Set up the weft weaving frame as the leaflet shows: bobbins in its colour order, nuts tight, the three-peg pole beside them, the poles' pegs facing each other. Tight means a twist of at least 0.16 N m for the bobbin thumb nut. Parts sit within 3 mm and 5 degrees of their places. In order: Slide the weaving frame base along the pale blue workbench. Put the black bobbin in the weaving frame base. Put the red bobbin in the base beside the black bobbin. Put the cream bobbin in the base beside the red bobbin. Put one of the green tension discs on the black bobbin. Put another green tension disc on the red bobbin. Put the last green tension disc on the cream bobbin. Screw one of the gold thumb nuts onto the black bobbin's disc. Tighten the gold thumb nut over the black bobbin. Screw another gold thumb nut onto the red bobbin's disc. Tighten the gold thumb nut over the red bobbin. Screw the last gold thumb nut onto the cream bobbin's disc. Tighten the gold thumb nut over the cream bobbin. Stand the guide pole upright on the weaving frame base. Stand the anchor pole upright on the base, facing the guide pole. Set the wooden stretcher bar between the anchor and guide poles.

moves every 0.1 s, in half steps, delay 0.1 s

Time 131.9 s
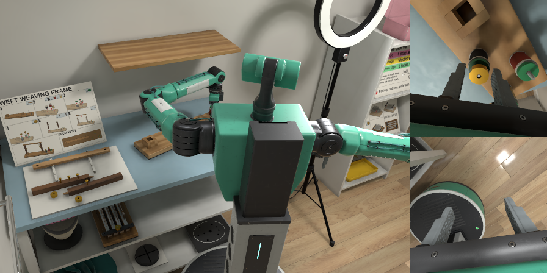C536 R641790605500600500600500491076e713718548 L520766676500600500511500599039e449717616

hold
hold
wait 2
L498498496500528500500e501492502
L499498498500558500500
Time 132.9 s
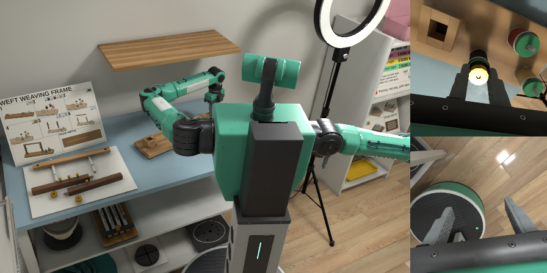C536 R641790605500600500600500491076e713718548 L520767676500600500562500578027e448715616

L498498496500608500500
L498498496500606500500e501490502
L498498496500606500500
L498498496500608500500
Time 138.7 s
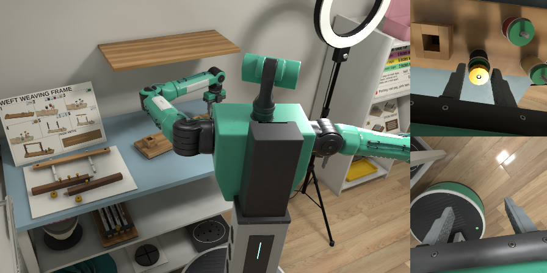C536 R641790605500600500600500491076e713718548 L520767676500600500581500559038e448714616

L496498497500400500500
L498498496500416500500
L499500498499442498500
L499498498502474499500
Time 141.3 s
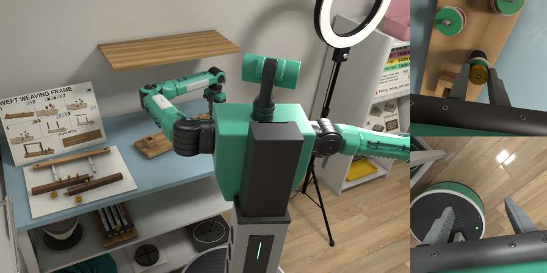C536 R641790605500600500600500491076e713718549 L520767676500600500571500430027e448712616

L496498497500606500500
L496498497501608502500
L496498497501608502500e504490503
L496498497500608500500
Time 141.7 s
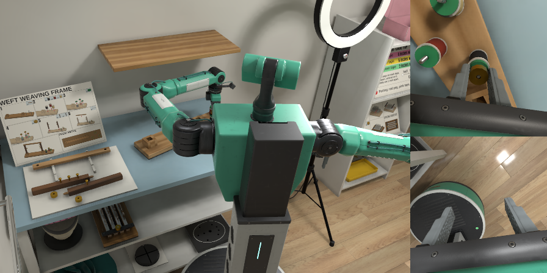C536 R641790605500600500600500491076e713718548 L520767676500600500511500401027e448710617

L496498497502606499500
L497498499502606499500
L497498499502608499500e504494503
L497498499503608501500
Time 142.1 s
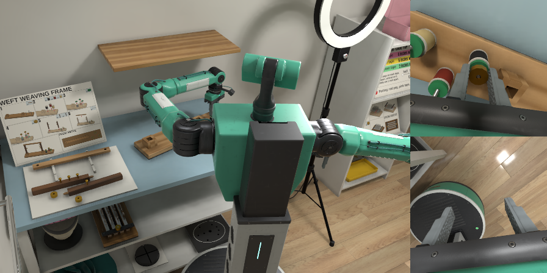C536 R641790605500600500600500491076e713718549 L520767676500600499430500428027e448709617

L497498499503608501500
L497498499502608499500e500496500
L497498499502608499500
L497498499502604499500
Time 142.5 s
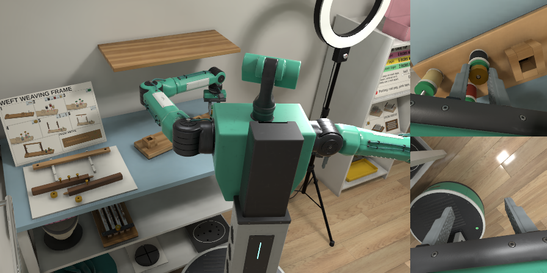C536 R641790605500600500600500491076e713718548 L520767676500600500400500499027e448708617

L497498499500592500500e504494503
L499498498500572500500
L499498498502542499500
L499498498500516500500
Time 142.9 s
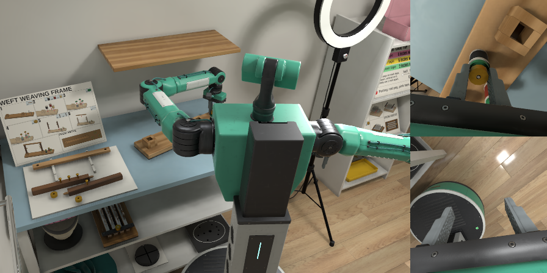C536 R641790605500600500600500491076e713718549 L520767676500600500417500556027e448707617

hold
hold
L499498498502500499512
hold
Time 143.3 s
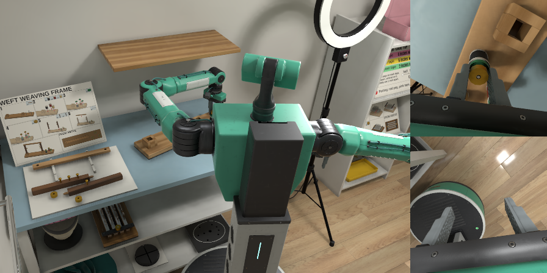C536 R641790605500600500600500491076e713718549 L520767676500600500419500559028e448707617

hold
hold
L497498499500494500500
L497498499500470500500
L499498498499442498500
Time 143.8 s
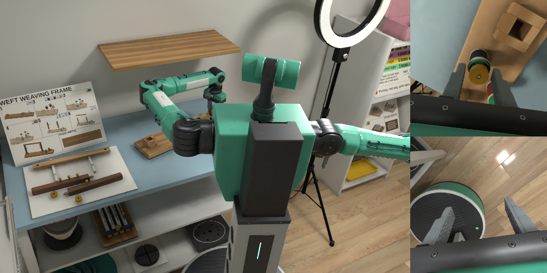C536 R641790605500600500600500491076e713718549 L520767676500600500418500558039e448707617

L498500496499416498500e503504501
L496500497500398500500
L499498498500390500500
L499498498500388500500e506502504
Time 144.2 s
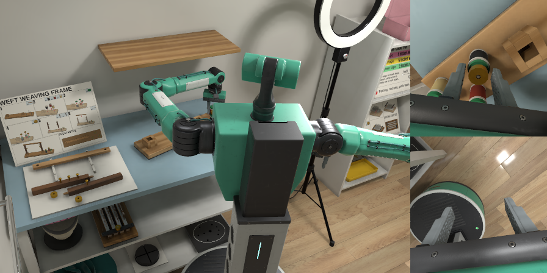C536 R641790605500600500600500491076e713718548 L520767676500600500400500505039e448707617

L499498498500390500500
L499496498499390498500
L498498496499390498500
L496498497500388500500e503504501
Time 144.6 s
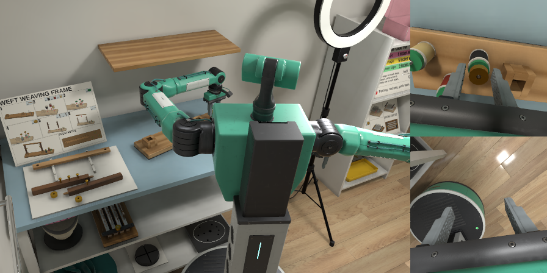C536 R641790605500600500600500491076e713718549 L520767676500600500421500439039e448709617

L499498498500388500500
L499498498500390500500
L499500498499390498500e503506501
L496500497499388498500
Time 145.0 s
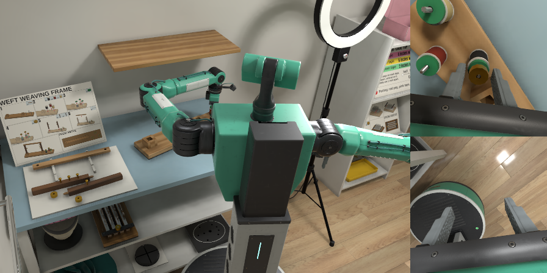C536 R641790605500600500600500491076e713718549 L520767676500600501501501400039e448710617

L496498497498388501500
L498498496498390501500
L499498498500390500500e505504502
L499498498500388500500
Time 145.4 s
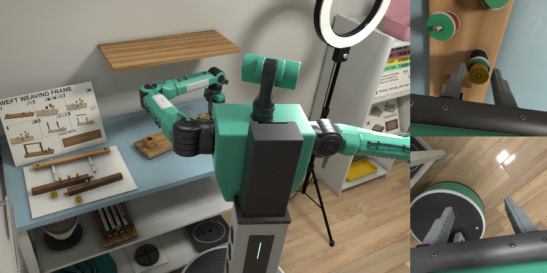C536 R641790605500600500600500491076e713718549 L520767676499600500573500432039e448712616

L499498498499388498500
L499500498499392498500
L497498499500406500500e503504501
L499498498500426500500
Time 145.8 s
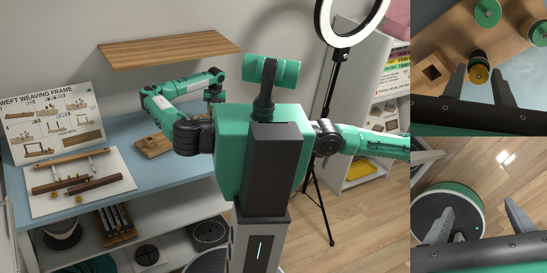C536 R641790605500600500600500491076e713718548 L520767676500600500600500506039e448714616

L499496498502456499500
L498498496
L498498496500498500500
L499500498500500500461
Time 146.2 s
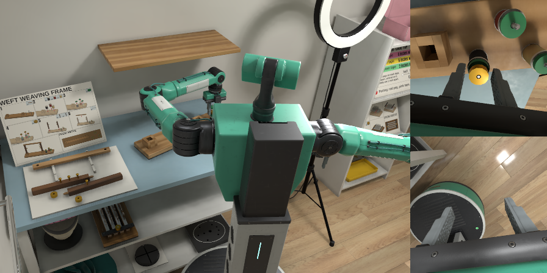C536 R641790605500600500600500491076e713718549 L520767676500600500591500541039e448714616

hold
hold
hold
hold
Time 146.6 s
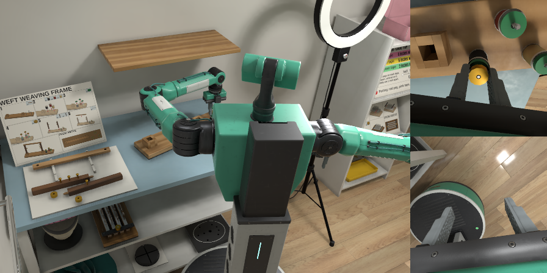C536 R641790605500600500600500491076e713718549 L520767676500600500591500541026e448714616

hold
L496498497500526500500
L498498496500554500500
L498498496500574500500
L498498496500586500500e501488502
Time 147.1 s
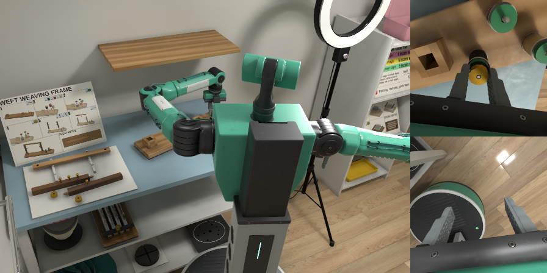C536 R641790605500600500600500491076e713718549 L520767676500600500599500517026e448714616

L498498496500594500500
L498498496500596500500
L497498499500596500500
L497498499500594500500e500492500
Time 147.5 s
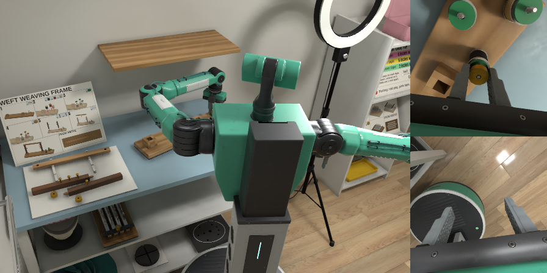C536 R641790605500600500600500491076e713718549 L520767676500600500587500450026e448712616

L497498499502594499500
L499498498502592499500
L499498498502582499500
L499498498501568502500
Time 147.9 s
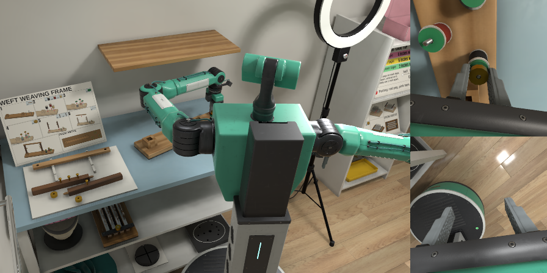C536 R641790605500600500600500491076e713718548 L520767676500600500537500407026e448711616

L496498497501560502500e500494500
L497498499502554499500
L497498499502552499500
L497498499502552499500
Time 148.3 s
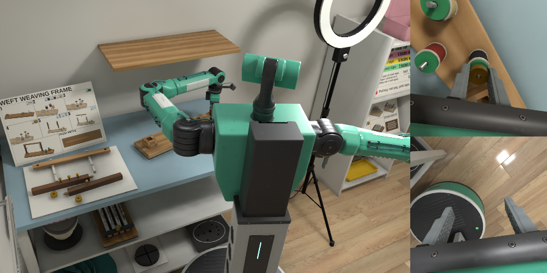C536 R641790605500600500600500491076e713718549 L520767676500600500494500400026e448710617

L499498498502552499500e501490502
L499498498502552499500
L499498498502552499500
L497498499502552499500
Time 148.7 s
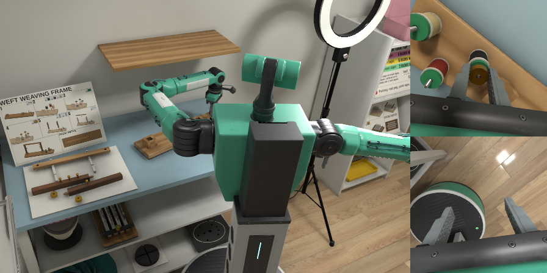C536 R641790605500600500600500491076e713718549 L520767676500600500457500410026e448709617

L497498499502552499500
L497498499502552499500
L499498498502552499500
L499498498502552499500
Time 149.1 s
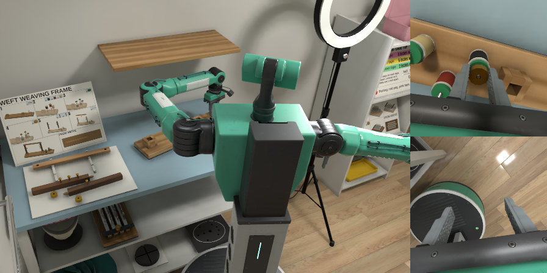C536 R641790605500600500600500491076e713718549 L520767676500600499427499432026e448709617

L499498498502552499500
L499498498500492500500
hold
hold
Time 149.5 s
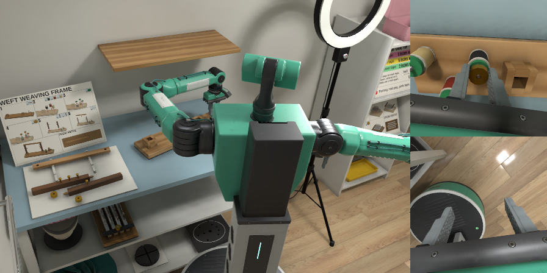C536 R640790605500600500600500491076e713718549 L520767676500600499419499441026e448709617

hold
hold
L498498496500514500500
L498498496500526500500
L498498496500534500500
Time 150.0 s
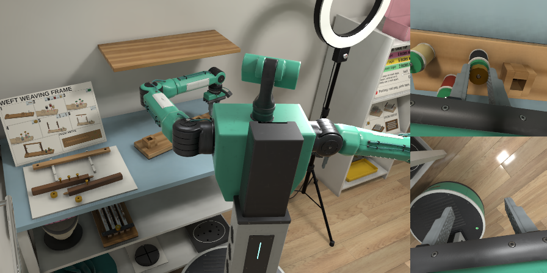C536 R640790605500600500600500491076e713718549 L520767676500600499419499441025e448709617

L499498498500534500500
L499498498500522500500
hold
hold
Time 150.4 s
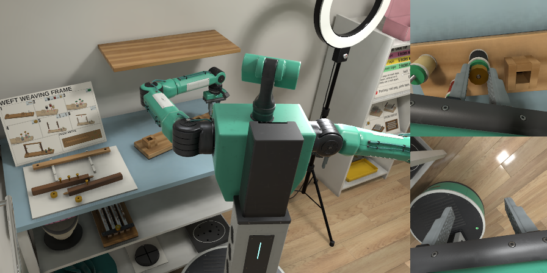C536 R641790605500600500600500491076e713718549 L520767676499600499409499459027e448709617

L499498498502504499513
hold
hold
hold
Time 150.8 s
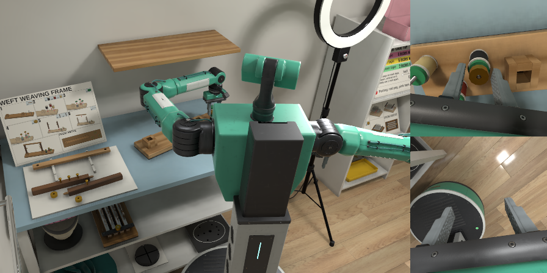C536 R641790605500600500600500491076e713718549 L520767676500600500408500461039e448709617

hold
hold
L496492497e504488505
L496482497e501488502
L491470491500496500500e496484500
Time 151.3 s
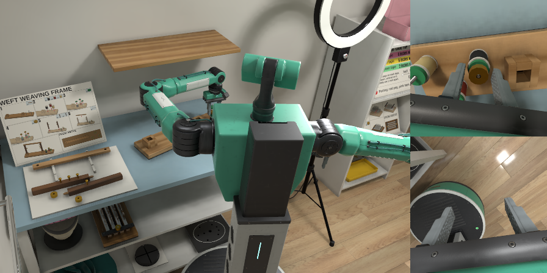C536 R641790605500600500600500491076e713718549 L520767676500600500408500461039e448708617

L484466481500492500500
L467466463500482500500
L452472445499474498504
L432482426499464498500
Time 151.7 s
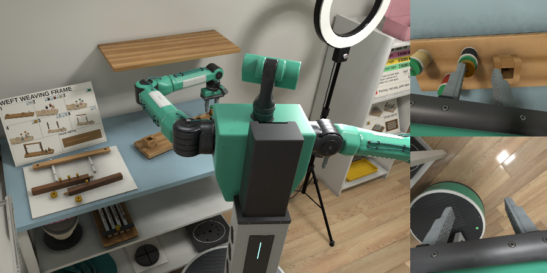C536 R641790605500600500600500491076e713718549 L517761672499600500411499455039e443705615

L420494412500456500500
L412500404498452501500
L412502403498452501500e409498417
L411504401498452501500
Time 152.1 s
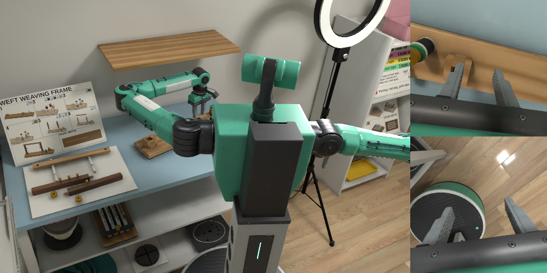C536 R640790605500600500600500491076e713718549 L501759655500600500428500431043e425705602

L412504400498452501500
L412504400497450499500
L412506403499450498500
L412506403500452500500
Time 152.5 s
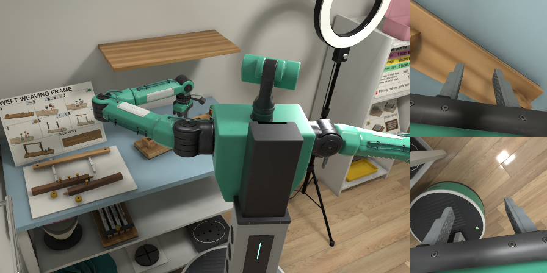C536 R640790605500600500600500491076e713718549 L483759635500600500457500410043e407705581

L412506403498452501500
L413506402498452501500
L412508403498452501500
L412508403498452501500
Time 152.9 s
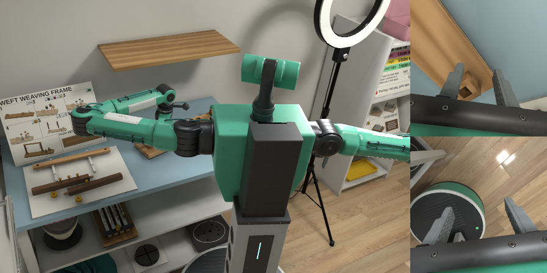C536 R640789605500600500600500491076e713718549 L462761612500600501495501400043e394704553

L413508402499450498500
L413508402500452500500
L413508402500452500500
L414508404500452500500e529474347
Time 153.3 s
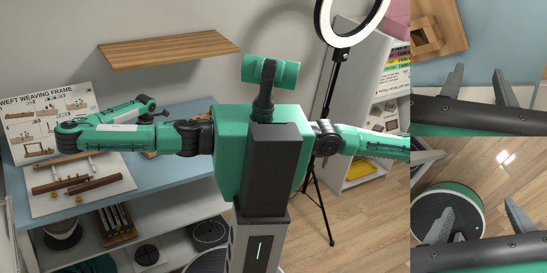C536 R640789604500600500600500491076e713718549 L445763595500600500527500404043e391699519

L414508404498452501500
L414510404498452501500
L413510402500452500500
L414510404500452500500e565478385
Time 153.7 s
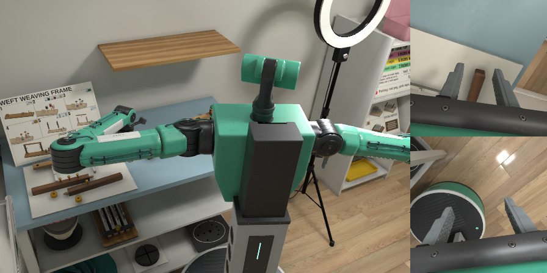C536 R640789604500600500600500491076e713719549 L424765572500600500562500422043e399693487

L414510404500452500500e566484402
L414512404500452500500e566486415
L414512404500452500500e564488425
L414512404498452501500e557492438
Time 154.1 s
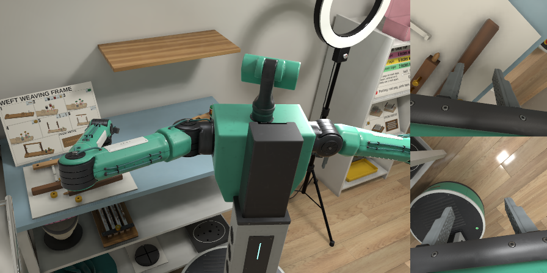C536 R640790604500600500600500491076e713719549 L406768552501600501586500448043e413689465

L418512406498454501500e549494450
L427510417500460500500e540496463
L440508431500466500500e531498472
L457504452499476503500e520500482
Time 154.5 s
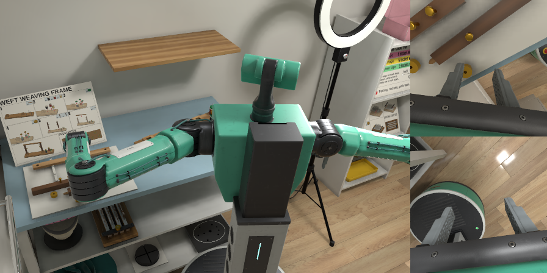C536 R640790604500600500600500491076e713719549 L391770536501600500597499475043e424687453

L473502471499486503500
L490502487500494500500
hold
hold
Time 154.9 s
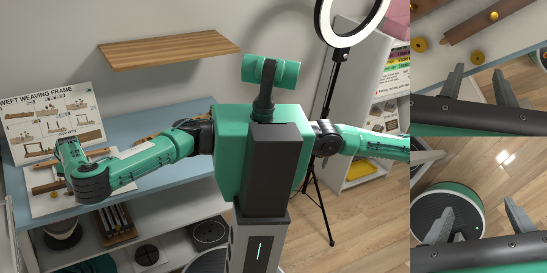C536 R640789604500600500600500491076e713719549 L384771529501600501599500487043e427688451

L500498500
hold
hold
hold
L503500501
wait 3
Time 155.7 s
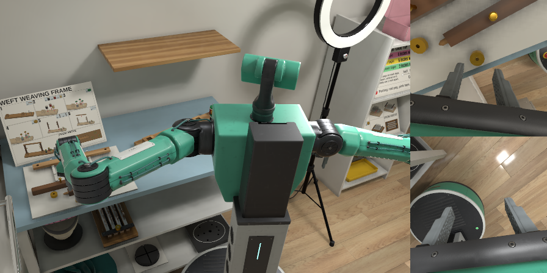C536 R640789604500600500600500491076e713719549 L384771529500600500599500487043e426688451

L500506500
L498516501
L496534502
L496550502
L498552501
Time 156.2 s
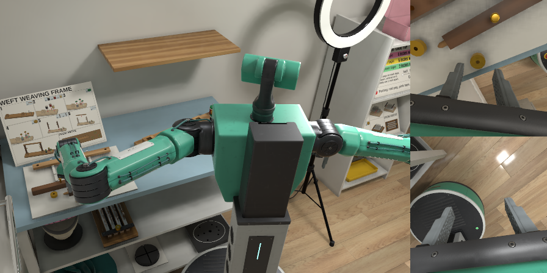C536 R640789604500600500600500491076e713719549 L384775529500600500599500487043e425688452

L499544498e490514507
L501528497e494514505
L502514499e495508504
L500504500498500501500e499502498
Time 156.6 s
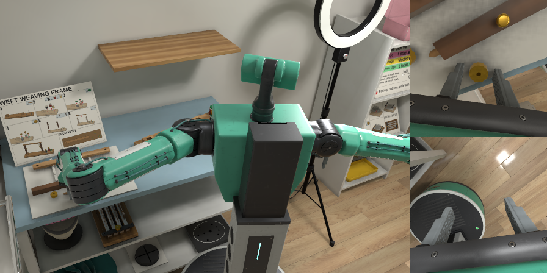C536 R640789604500600500600500491076e713719549 L384785529501600500599499487043e423691454

Le498500501
hold
L502500499500500500460
L502498499500500500460
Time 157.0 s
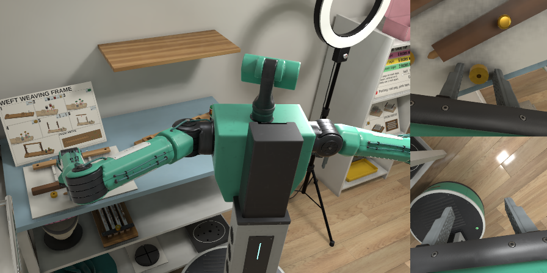C536 R640790604500600500600500491076e713719549 L384785529500600500599500487043e422692454

L501498497500500500460
hold
hold
hold
L500492500
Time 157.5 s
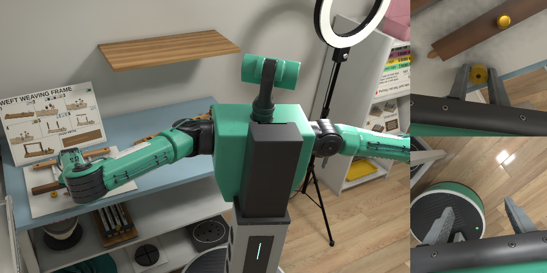C536 R640789604500600500600500491076e713719549 L384785529500600500599500487027e422691454

L500482500
L502466499
L505450502
L516438515e510486493
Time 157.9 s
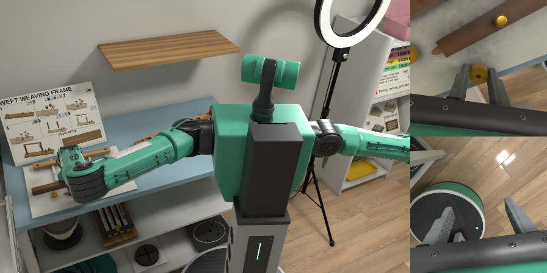C536 R640789604500600500600500491076e713719549 L384780529500600500599500487027e423690454

L529434528e506490495
L547434547500498500500
L561438564
L575444577500496500500e470494530
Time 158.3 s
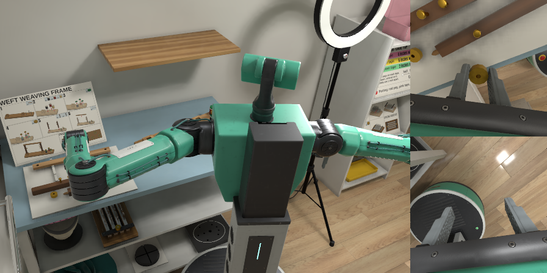C536 R640789604500600500600500491076e713719549 L391767537500600500599500488027e424687453

L580446584e461502539
L583446587502496499500e453508549
L586446588e444506564
L584446588501496497500e437512577
